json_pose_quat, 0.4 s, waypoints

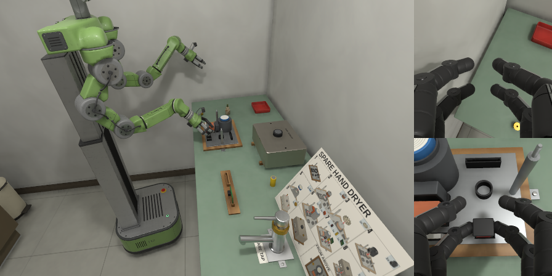R 520 -119 79, 67 -14 -73, -20 -98 0, 38, tips 19 -27 147, 18 27 147, -18 18 147, -18 -18 147. L 622 370 320, 69 14 -71, 21 -98 0, 21, tips 19 18 147, 18 -18 146, -18 -18 147, -18 18 147. Base. Camera 254 -1192 807, 18 80 -58, 96 -28 -8
{"right": {"position": [0.520, -0.119, 0.079], "rotation": [0.038, 0.926, -0.092, 0.365], "gripper": 0.038, "thumb": [0.019, -0.027, 0.147], "index": [0.018, 0.027, 0.147], "middle": [-0.018, 0.018, 0.147], "ring": [-0.018, -0.018, 0.147]}, "left": {"position": [0.622, 0.370, 0.320], "rotation": [0.039, -0.919, -0.096, -0.380], "gripper": 0.021, "thumb": [0.019, 0.018, 0.147], "index": [0.018, -0.018, 0.146], "middle": [-0.018, -0.018, 0.147], "ring": [-0.018, 0.018, 0.147]}, "base": [0.000, 0.000, 0.000]}

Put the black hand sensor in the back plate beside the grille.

{"right": {"position": [0.521, -0.119, 0.078], "rotation": [0.038, 0.926, -0.092, 0.364], "middle": [-0.018, 0.002, 0.141], "ring": [-0.018, -0.001, 0.141]}, "left": {"index": [0.018, -0.019, 0.146], "middle": [-0.018, -0.019, 0.147]}}
